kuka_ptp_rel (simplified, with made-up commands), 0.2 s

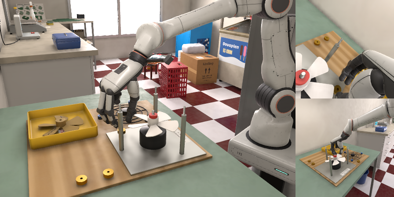R joints 37 7 102 12 45 -51, 582 -297 888, -1 0 -100, 98 -20 -1, 30, tips 22 41 177, 33 92 178, 9 93 178, -14 57 94, -30 55 85. Torso joints 316. Base. Camera 1065 313 1272, -65 -66 -37, -71 70 0

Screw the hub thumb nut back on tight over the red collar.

PTP_REL {A1 0.26, A2 0.69, A3 0.05, A4 1.20, A5 0.22, A6 -2.36}
GRIP(30.0)
